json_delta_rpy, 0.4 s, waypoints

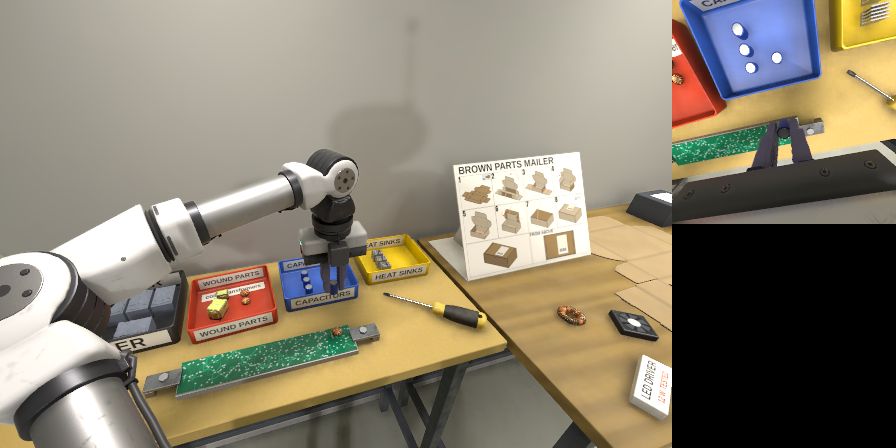R 676 -104 951, -1 -1 -100, 6 -100 1, 17. Base. Camera 258 -19 1339, 84 -18 -51, -21 -98 0

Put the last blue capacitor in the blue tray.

{"arm": {"position": {"x": 94.4, "y": -2.3, "z": -9.7}, "rotation": {"roll": 0.1, "pitch": -0.4, "yaw": 0.0}, "grip": 0.00}}
